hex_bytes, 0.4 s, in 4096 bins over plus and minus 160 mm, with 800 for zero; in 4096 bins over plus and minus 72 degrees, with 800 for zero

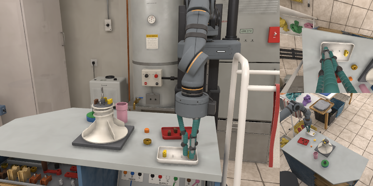R 153 413 719, 0 100 0, -78 0 -63, 14. Camera 436, -1 28 96, 100 2 0

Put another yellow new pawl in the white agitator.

7C48145E4800800800ECC
